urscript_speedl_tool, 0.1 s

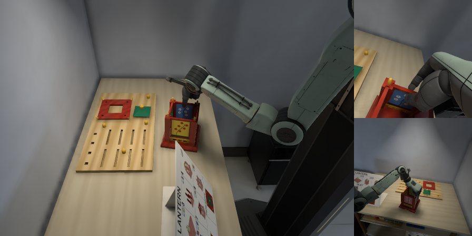R 62 676 883, -19 98 9, 31 -3 95, 2, tips 19 40 149, 21 69 151, 8 53 78, -13 51 69. Base. Camera 846, 2 66 75, 100 -3 0

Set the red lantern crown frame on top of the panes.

speedl(in_tool([0.025, 0.003, -0.125, 0.00, 0.00, 0.00]), a=5)
rq_move(230)
set_thumb([0.000, 0.000, 0.000])
set_index([0.000, 0.000, 0.000])
set_middle([0.000, 0.000, 0.017])
set_ring([0.000, -0.002, 0.024])
set_base([0.000, 0.000, 0.00])
